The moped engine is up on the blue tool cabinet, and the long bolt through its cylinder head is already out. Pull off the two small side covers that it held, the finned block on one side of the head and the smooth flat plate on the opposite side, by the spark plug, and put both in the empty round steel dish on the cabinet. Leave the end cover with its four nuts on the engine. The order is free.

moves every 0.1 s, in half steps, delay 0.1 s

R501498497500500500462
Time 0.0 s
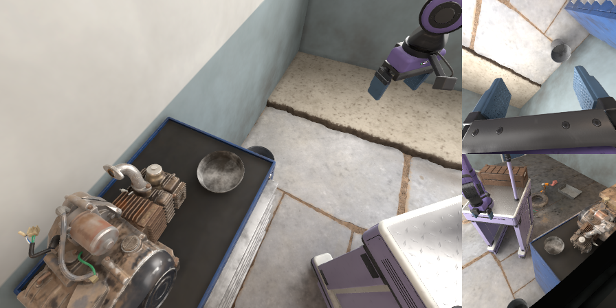C558 R596607363500600500404500473094e668505307

R485498495501496504500
R458500491504490509500
R425502484505482517500
R396502481507474523500
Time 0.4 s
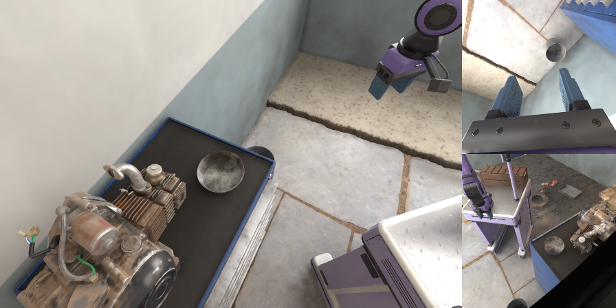C558 R587607361493600501406494466056e666505309

R379502476508468527500
R374504474509468529500
R375502476509470529500
R374502474509468529500
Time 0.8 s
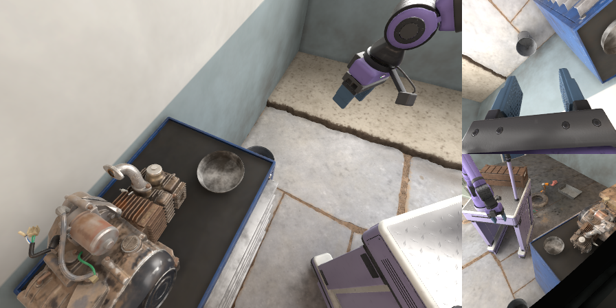C558 R560609357473596503419479444056e656509313

R376502473509468529500
R377502475509468529500
R377502475509468529500
R374502474510468531500
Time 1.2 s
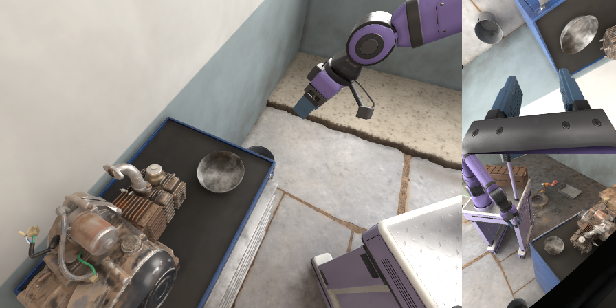C558 R537609352456590501438470428056e647513319

R376500473507468529500
R375500472507468529500
R378500473508468531500
R377500471510468531500
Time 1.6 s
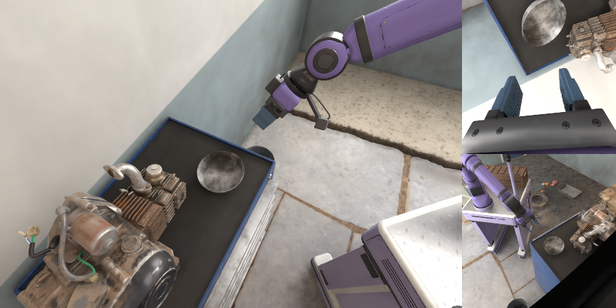C558 R506610345437577491467464413056e631526333

R378500473509468529500
R376498469507468529500
R378500473507468529500
R383504470507468529500
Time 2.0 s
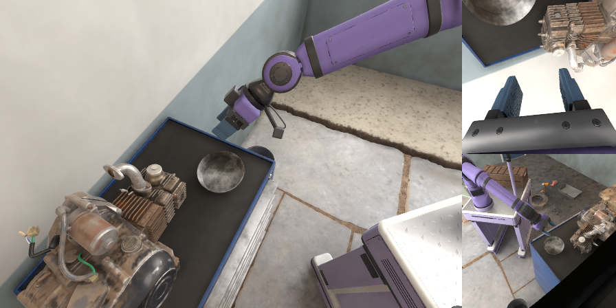C558 R479611339426564479496465406056e615544344

R393510467507470529500
R401516466507470529500
R407526461507468529500
R418534459509470529500
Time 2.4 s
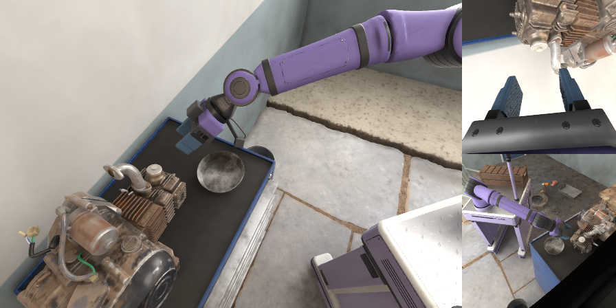C558 R457615332421549464525472407056e600570351

R445526468507478523500
R477512485503490512500
hold
R502496499
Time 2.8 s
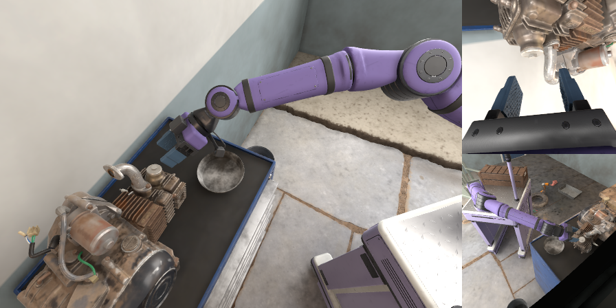C558 R450619328420543458536478409056e593583350

hold
hold
R503498497
R501500497501500502496
R494504496498502505500
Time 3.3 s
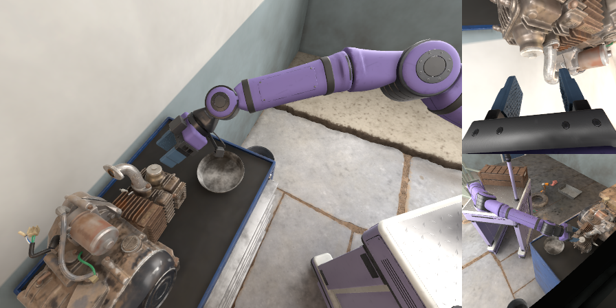C558 R450619328420542458536478409056e593583350

R484512493495502510500
R472522488493504516500
R464528486492504518500
R466526485495504515500
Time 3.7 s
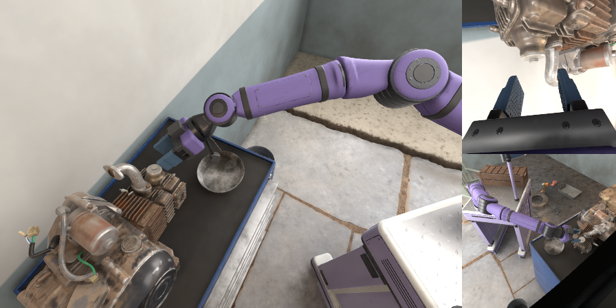C558 R445623326416534458536477409052e590594350

R469518486497502510500
R472510483
R478508487
R487502490
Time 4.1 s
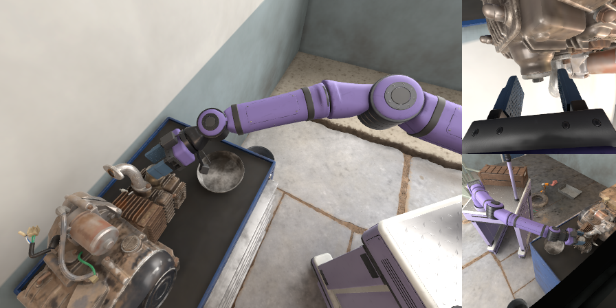C558 R438628324414528459536478409052e586602345

R499498496
hold
R504496500501502502460
R504496499500502500460
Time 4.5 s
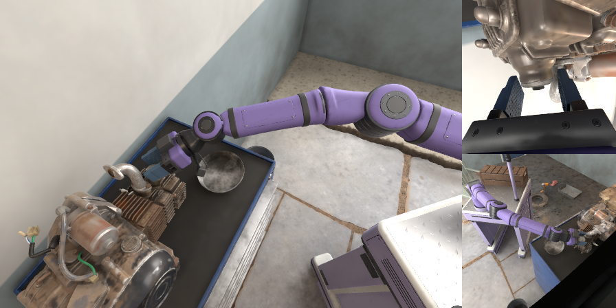C558 R437628323413528459536478409052e584604342

R502496499500500500460
R502496499500500500490
R501496497500500500490
R502496499500500500490
hold
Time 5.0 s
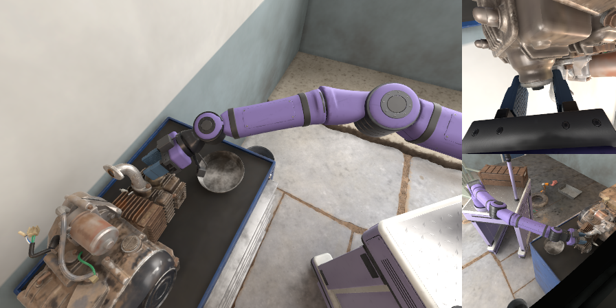C558 R437628323413528459536477409038e584603342

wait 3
R507496497501502502500
R516496496501506502500
R534498493502514499500
R551498489501522497500
R561498485501526497500
